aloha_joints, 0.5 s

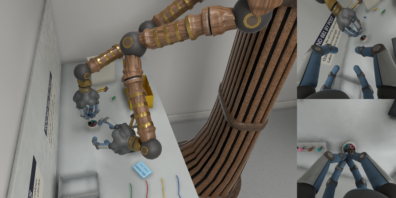R joints -5 47 -57 48 38 -81 -29, 730 83 87, -1 0 -100, 29 96 0, 7, tips 0 -14 178, 13 0 179, 0 13 178, -14 0 178. L joints -15 70 138 104 -20 -115 -66, 609 309 199, 73 -57 -37, -63 -78 -4, 79, tips 0 50 179, 50 0 179, 0 -49 179, -50 0 179. Torso joints 581. Base. Camera 448 1104 1100, -3 -76 -65, -100 -1 5
[-0.257, 1.216, 2.415, 1.808, -0.340, -2.004, -1.149, 0.41, 0.000, 0.050, 0.179, 0.050, 0.000, 0.179, 0.000, -0.049, 0.179, -0.050, 0.000, 0.179, -0.081, 0.820, -0.995, 0.845, 0.669, -1.417, -0.511, 0.04, 0.000, -0.014, 0.178, 0.013, 0.000, 0.179, 0.000, 0.013, 0.178, -0.014, 0.000, 0.178, 0.581, 0.000, 0.000, 0.000]

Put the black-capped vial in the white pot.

[-0.257, 1.216, 2.415, 1.808, -0.340, -2.004, -1.149, 0.41, 0.000, 0.050, 0.179, 0.050, 0.000, 0.179, 0.000, -0.049, 0.179, -0.051, 0.000, 0.179, -0.086, 0.823, -0.992, 0.832, 0.671, -1.411, -0.515, 0.00, 0.000, -0.006, 0.174, 0.001, 0.000, 0.171, 0.000, 0.002, 0.172, -0.003, -0.001, 0.172, 0.581, 0.000, 0.000, 0.000]
